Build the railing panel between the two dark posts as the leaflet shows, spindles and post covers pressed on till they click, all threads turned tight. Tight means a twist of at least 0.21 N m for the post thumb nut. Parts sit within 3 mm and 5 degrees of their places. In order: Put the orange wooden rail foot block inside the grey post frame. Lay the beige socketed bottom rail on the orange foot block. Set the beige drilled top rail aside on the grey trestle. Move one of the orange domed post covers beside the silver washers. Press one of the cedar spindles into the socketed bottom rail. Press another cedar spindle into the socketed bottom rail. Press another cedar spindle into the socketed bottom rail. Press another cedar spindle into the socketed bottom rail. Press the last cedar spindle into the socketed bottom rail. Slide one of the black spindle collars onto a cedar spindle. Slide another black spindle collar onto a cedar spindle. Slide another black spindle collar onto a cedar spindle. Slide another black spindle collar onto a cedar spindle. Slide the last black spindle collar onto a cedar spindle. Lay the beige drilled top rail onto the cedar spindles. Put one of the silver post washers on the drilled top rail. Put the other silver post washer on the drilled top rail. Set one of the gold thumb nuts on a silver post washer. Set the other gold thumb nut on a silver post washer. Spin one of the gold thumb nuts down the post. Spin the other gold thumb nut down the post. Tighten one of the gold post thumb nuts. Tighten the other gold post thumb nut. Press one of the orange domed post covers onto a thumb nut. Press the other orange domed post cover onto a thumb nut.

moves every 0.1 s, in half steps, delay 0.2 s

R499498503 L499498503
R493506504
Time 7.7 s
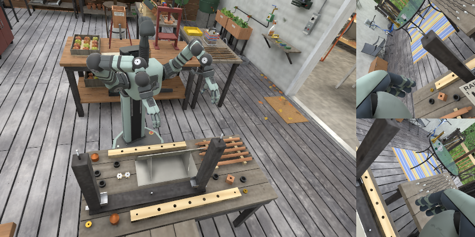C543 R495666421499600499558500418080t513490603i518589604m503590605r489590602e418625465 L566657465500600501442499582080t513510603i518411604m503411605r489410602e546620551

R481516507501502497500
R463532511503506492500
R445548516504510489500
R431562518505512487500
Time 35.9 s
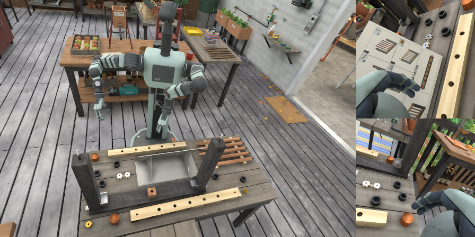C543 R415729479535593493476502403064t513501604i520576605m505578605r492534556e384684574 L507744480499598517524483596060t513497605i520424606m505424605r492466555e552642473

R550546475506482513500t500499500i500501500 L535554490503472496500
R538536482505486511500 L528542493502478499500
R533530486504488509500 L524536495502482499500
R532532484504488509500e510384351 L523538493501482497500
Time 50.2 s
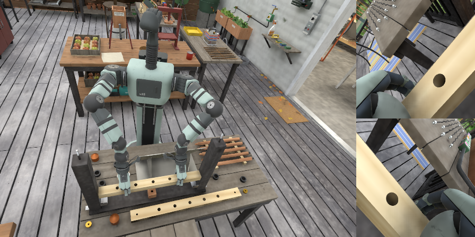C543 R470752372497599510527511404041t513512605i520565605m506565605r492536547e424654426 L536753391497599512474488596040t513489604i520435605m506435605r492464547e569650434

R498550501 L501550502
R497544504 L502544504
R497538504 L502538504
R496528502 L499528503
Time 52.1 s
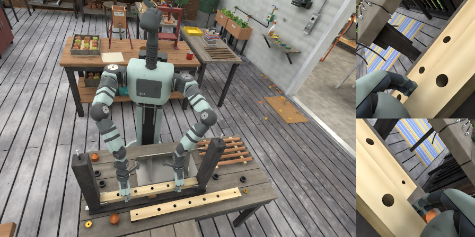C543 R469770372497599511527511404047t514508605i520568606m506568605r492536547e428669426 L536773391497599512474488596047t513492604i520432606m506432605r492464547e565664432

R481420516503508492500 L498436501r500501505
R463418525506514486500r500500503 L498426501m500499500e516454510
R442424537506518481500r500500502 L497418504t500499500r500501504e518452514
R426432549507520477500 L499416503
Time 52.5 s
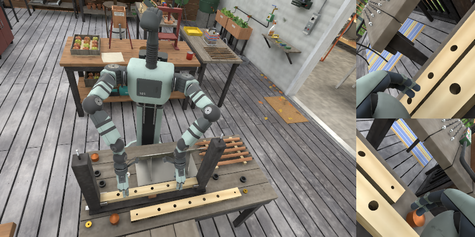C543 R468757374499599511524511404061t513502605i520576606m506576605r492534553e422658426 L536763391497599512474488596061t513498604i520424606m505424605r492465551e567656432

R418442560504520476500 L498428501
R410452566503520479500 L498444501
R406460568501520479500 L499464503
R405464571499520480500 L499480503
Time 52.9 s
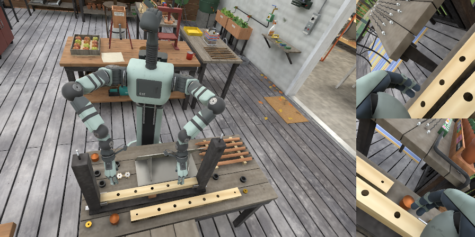C543 R454743383516598514512512401061t513502605i520576606m505576605r492534555e399646433 L536747391497599511474488596060t513498604i520424606m505424605r492466555e571646436

R406466572498520481500 L501492502
R406466572496520482500e389522628
R409466573494520483500
R411468572493522486500
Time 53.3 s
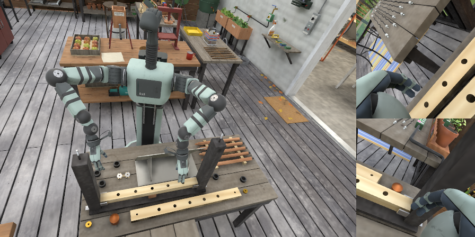C543 R432734398533594509498510401061t513502605i520576606m505576605r492534555e374644452 L536741391497599512474488596060t513498604i520424606m505424605r492466555e571642437

R423470566494520487500
R436474560496516491500
R437474557496516493500
R432472562495518494500
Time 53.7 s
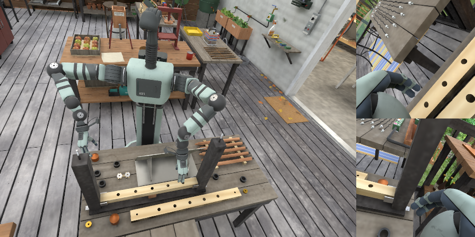C543 R416728411542591499485506401061t513502605i520576606m505576605r492534555e356656485 L536741391497599512474488596060t513498604i520424606m505424605r492466555e571642437

R425472570496518495500
R419470575496520497500
R417468576497520499500
R421466576497520499500
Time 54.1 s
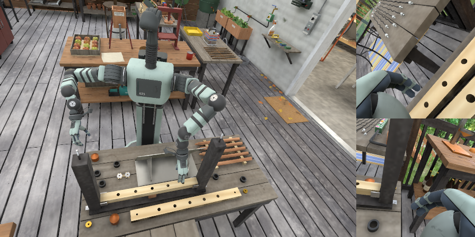C543 R399721425546588489472503404061t513502605i520576606m505576605r492534555e360682515 L536741391497599512474488596060t513497604i520424606m505424605r492466555e571642437

R434470566497516499500e536500574
R452478548498512501500e524486553
R472486529
hold
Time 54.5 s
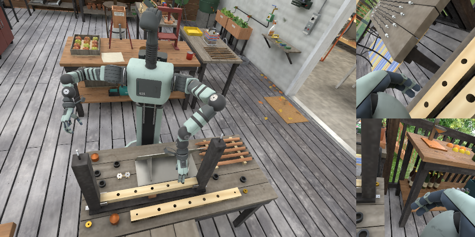C543 R384715439545587481461501408061t513502605i520576606m505576605r492534555e370688534 L536742391497599512474488596060t513497604i520424606m505424605r492466555e571642437

hold
hold
R501498502
hold
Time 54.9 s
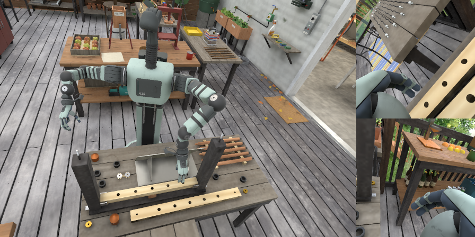C543 R382714441545587480459501409061t513502605i520576606m505576605r492534555e371686538 L536742391497599512474488596060t513497604i520424606m505424605r492466555e571642437

hold
R503498501 L503498501
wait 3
B500496495
B501485482
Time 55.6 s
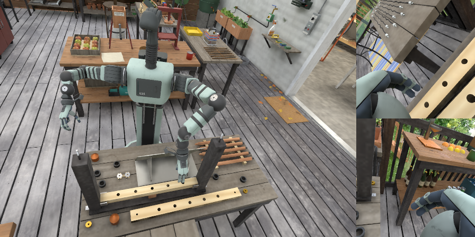C543 R382714441545587481459501409061t513502605i520576606m505576605r492534555e371686538 L536741391497599512474488596060t513497604i520424606m505424605r492466555e571642437

L499498503 B502470464
B503457448
B503450438
R490502503 B502449437
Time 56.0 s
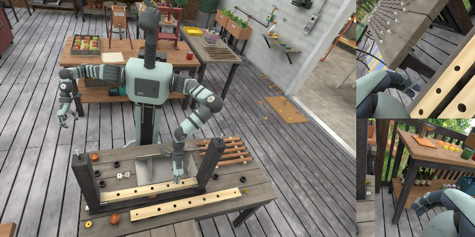C543 R375713445543588478455500411061t513502605i520576606m505576605r492534555e367686543 L526742388497599512479488597060t513497604i520424606m505424605r492466555e561642432

B502454444
B502466459
B501482478
hold
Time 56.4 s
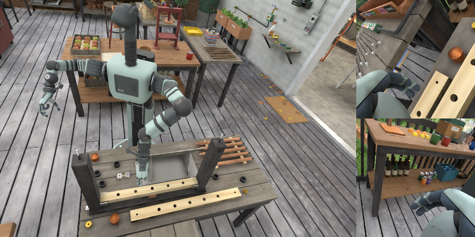C543 R340714465540587471440501420061t513502605i520576606m505576605r492534555e352686562 L479741382500599512496488599060t513497604i520424606m505424605r492466555e525642419

hold
hold
hold
hold
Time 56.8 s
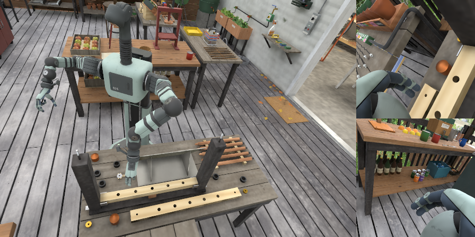C543 R335713470538587470437500423061t513502605i520576606m505576605r492534555e349686567 L471741382500599512500488599060t513497604i520424606m505424605r492466555e517642418

hold
hold
hold
hold
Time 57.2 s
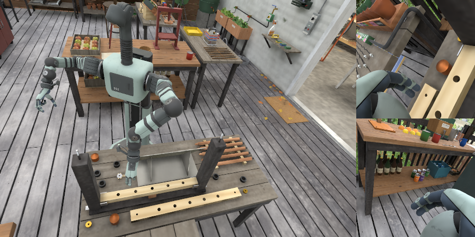C543 R335714470538587469437501423061t513502605i520576606m505576605r492534555e350686567 L470741382500599512500488599060t513497604i520424606m505424605r492466555e517642417

hold
L517504498502498499500t500502500i500498500m500498500
L537512493502496499500t500506500i500494500m500494500
L567522487504494500500t500506500i500493500m500494500
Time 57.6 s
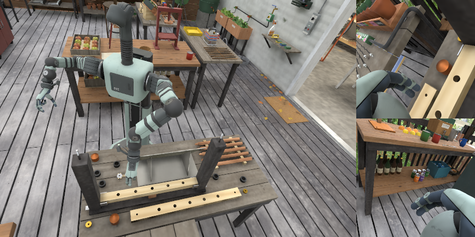C543 R335714470538587469437501423061t513502605i520576606m505576605r492534555e350686567 L471741382500599512500488599060t513497604i520424606m505424605r492466555e517642418

L591530485506492499500m500495500
L609536482508490498500t500502500
L615538480508490498500
L616540482506490499500e559530525
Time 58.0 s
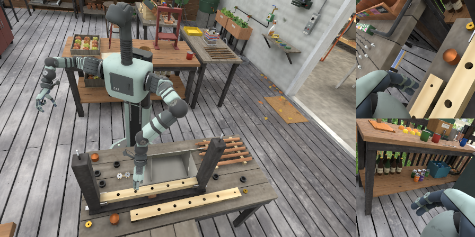C543 R335714470538587469437501423061t513502605i520576606m505576605r492534555e350686567 L483746380500599515496485599073t513503604i520417606m505418605r492466555e524644420

L616540482504490500500e555530527
L616540483504488500500e544530523
L617538485504490500500e536530520
L616536488504490500500
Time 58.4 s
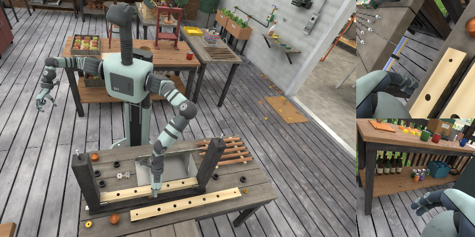C543 R335714470538587469437501423061t513502605i520576606m505576605r492534555e349686567 L503753376500598520489480597074t512504604i520417606m505417605r492466555e536650424

L617534490503490501500
L618530491500490500500
L620528495500492500500
L614534496500492500500
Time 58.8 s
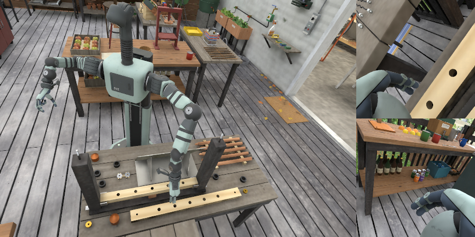C543 R335714470538587469437501423061t513502605i520576606m505576605r492534555e349686567 L531762372497597523481476595074t512504604i520417606m505417605r492466555e543656428

L599542498499494503500
L573554500497496504500
L547560501496496502500
L522552500
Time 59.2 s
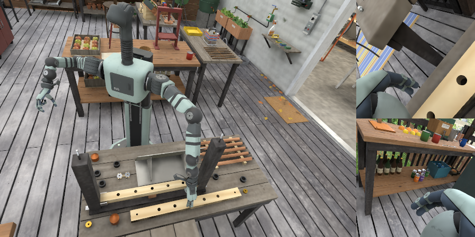C543 R335714470538587469437501423061t513502605i520576606m505576605r492534555e349686567 L554770371495597524476476594074t512504604i520417606m505417605r492466555e545665430

L505534502
L499516503498500501500
L498504501
hold
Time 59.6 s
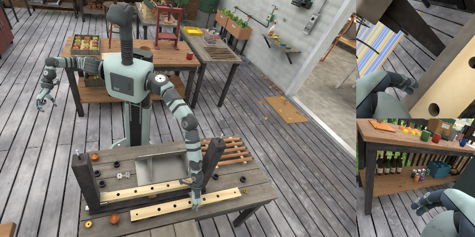C543 R335714470538587470437501423061t513502605i520576606m505576605r492534555e349686567 L561781371494597523475477594074t512504604i520417606m505417605r492466555e542676430

hold
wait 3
L498498501
hold
hold
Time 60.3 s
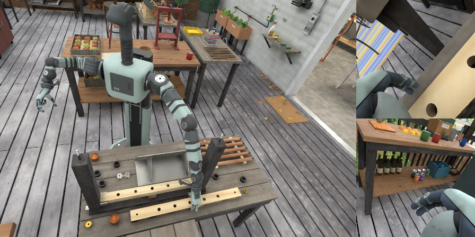C543 R335714470538587470437501423061t513502605i520576606m505576605r492534555e349686567 L560781371493597522475477594074t512504604i520417606m505417605r492466555e542677430

L499498503
hold
L501502502
L501510502
L499522503
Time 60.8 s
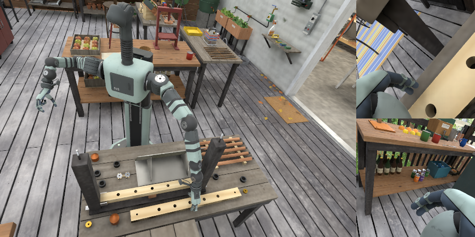C543 R335714470538587470437501423061t513502605i520576606m505576605r492534555e349686567 L560781371493597522475477594074t512504604i520417606m505417605r492466555e542677430

L500532504
L498534505
L498526505
L498516505500500500500
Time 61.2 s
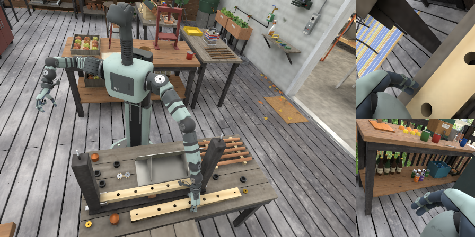C543 R335714470538587469437501423061t513502605i520576606m505576605r492534555e349686567 L560786371493597522475477594074t512504604i520417606m505417605r492466555e539682430

hold
hold
hold
Lt500498500i500501500m500502500
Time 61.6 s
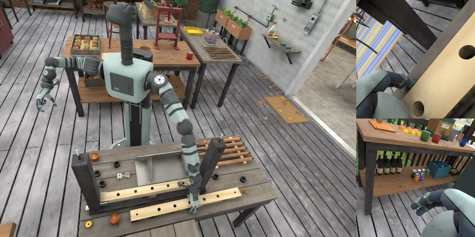C543 R335714470538587469437501423061t513502605i520576606m505576605r492534555e349686567 L560789371493597522475477594074t512504604i520417606m505417605r492466555e538687431

Lt500494500i500504500m500505500
Lt500491500i500507500m500509500
Lt500489500i500510500m500511501
Lt500490500i500511500m500511500
Lt500501500i500510500m500505500
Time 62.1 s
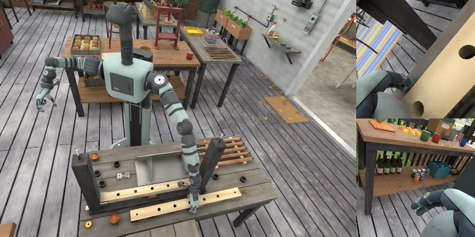C543 R335714470538587469437501423061t513502605i520576606m505576605r492534555e349686567 L560789371493597522475477594062t513498605i520421605m505424605r492466555e538687431

L501500502t500489500i499501500m500506499r500500499
Lt501476498i499506500m500511498r500500497
Lt502464494i498510500m500514497
Lt502466494i499511500m500515497
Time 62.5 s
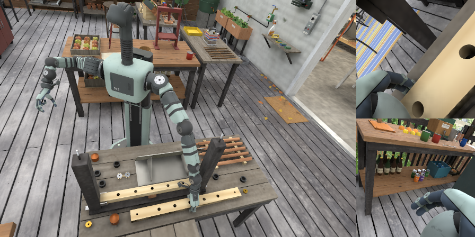C543 R335714470538587470437501423061t513502605i520576606m505576605r492534555e349686567 L560790371493597522475477594056t513496604i520427605m505428605r492466555e537687431

Lt502467493i499514499m499518496r500500498
Li499515499r500500498
Lr500500498
L500498500
L500490500r500500498
L501478502
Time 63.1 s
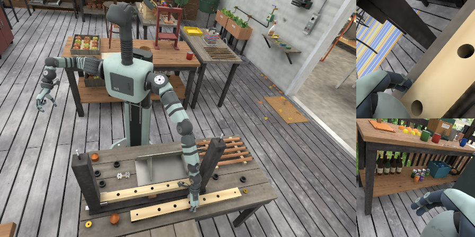C543 R335714470538587469437501423061t513502605i520576606m505576605r492534555e349686567 L560790372493597522475477594054t513493605i520426605m505427605r492466551e538687431

L502454499502498499500
L501428497504498498500m500519496r500499498
L495404494506500499500
L491394491513500498500e519416498
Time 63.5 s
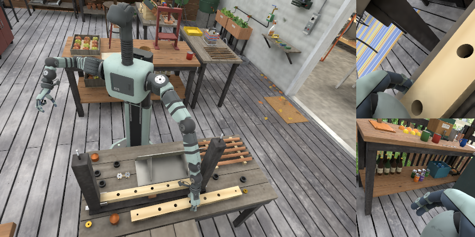C543 R335714470538587470437501423061t513502605i520576606m505576605r492534555e349686567 L560784371494597523474476594053t513492605i520426606m505426605r492466549e540682430

L488386484517500498500e504424494
L486382480518502500500r500499499e492428488
L484376477516502501500
L484376481512502503500
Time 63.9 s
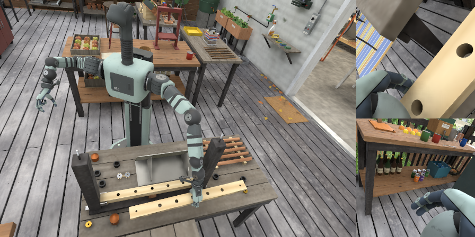C543 R335714470538587470437501423061t513502605i520576606m505576605r492534555e350686567 L559766370495595530474469592053t513492605i520426605m505426605r492465547e544664429

L485372483510500506500
L487374486510500506500
L486374489507500505500
L484376490506502504500
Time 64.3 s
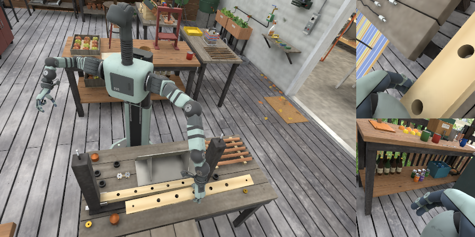C543 R335714470538587470437501423061t513502605i520576606m505576605r492534555e350686567 L556738365492591540476459588053t513492605i520426605m505426605r492464547e541650428

L484374494505502502500
L482376500505500502500
L481376502
L480376505503500501500
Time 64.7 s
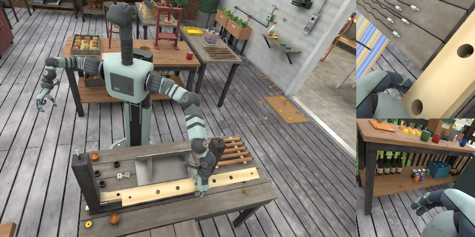C543 R335714470538587470437501423061t513502605i520576606m505576605r492534555e350686567 L553713363490589544478455586053t513492605i520426605m505426605r492464547e536638428

L481374507503500501500
L478376511
L478378513e456464501
L478378515498500501500e456466501
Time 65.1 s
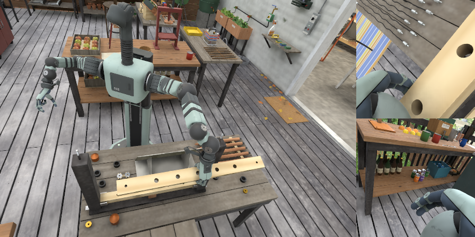C543 R335714470538587470437501423061t513502605i520576606m505576605r492534555e350686567 L550691364489588546478453585053t513492605i520426605m505426605r492464547e529627428

L477378518e457464508
L477382522496498500500t500469493e461464510
L478392524495498498500e465470510
L481404520
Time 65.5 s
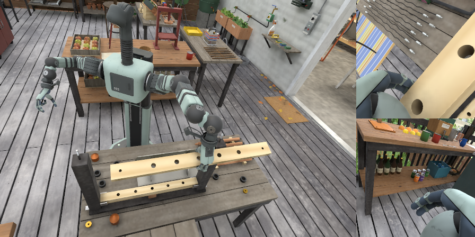C543 R335714470538587470437501423061t513502605i520576606m505576605r492534555e350686567 L545666366489589545478454586053t513492605i520426605m505426605r492464547e520618430

L486430518497500499500
L493454512
L497478508
hold
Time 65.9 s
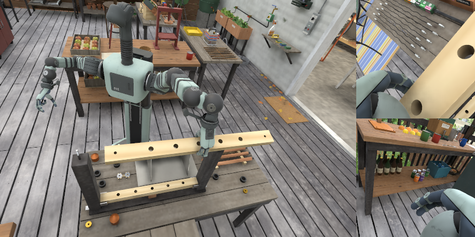C543 R335714470538587470437501423061t513502605i520576606m505576605r492534555e350686567 L541647370489590542477457587053t511492604i520426605m505426605r492464547e514612432

Lt503470493
hold
hold
hold
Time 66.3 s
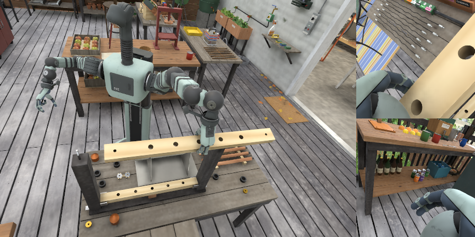C543 R335714470538587470437501423061t513502605i520576606m505576605r492534555e350686567 L541644370489590542477457587053t511492604i520426605m505426605r492464547e513611433

L501498506
hold
hold
hold
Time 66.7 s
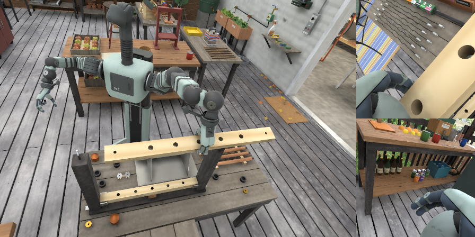C543 R335714470538587470437501423061t513502605i520576606m505576605r492534555e350686567 L541645370489590542477457587053t512492604i520426605m505426605r492464547e514611433

B497499500
B487497501
B472494502
B457491502
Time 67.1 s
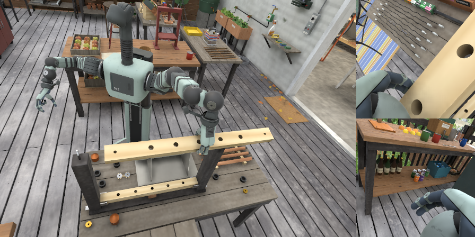C543 R335714470538587470437501423061t513502605i520576606m505576605r492534555e350686567 L541645371489590542477456587053t512492604i520426605m505426605r492464547e514611434

L501488524 B447489503
B442488503
B441487504
B443488503
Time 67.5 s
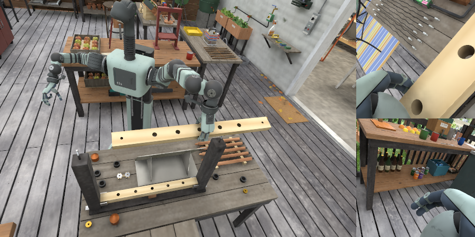C543 R337713489538587470437500422061t513502605i520576606m505576605r492534555e351686583 L544644392489590542476457587053t512492604i520426605m505426605r492464547e515610451

B450489503
B461492502
B475495502
L500498496t503469494 B489498501
